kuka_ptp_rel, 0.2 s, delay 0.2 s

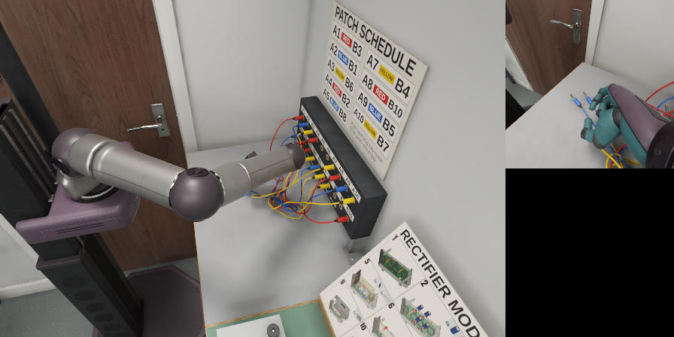R joints 42 84 68 82 146 -77 113, 460 63 92, -45 -6 -89, -15 99 1, 8, tips 18 31 106, 18 63 108, 6 43 74, -10 40 66, -22 39 59. Torso joints 805. Base. Camera 346 -642 836, 15 71 -69, 98 -22 -1

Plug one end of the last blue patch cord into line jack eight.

PTP_REL {A1 2.67, A2 0.46, A3 -2.32, A4 5.49, A5 -1.64, A6 9.92, A7 5.58}
